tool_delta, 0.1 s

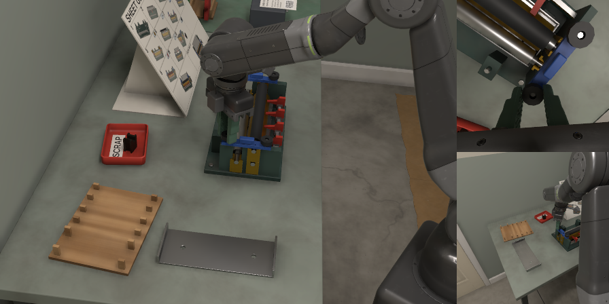R 37 788 1038, 0 100 0, 56 0 -83, 25. Base. Camera 901, 3 63 78, 100 -5 0

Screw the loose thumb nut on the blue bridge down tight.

R500500499501500561490 B500500500
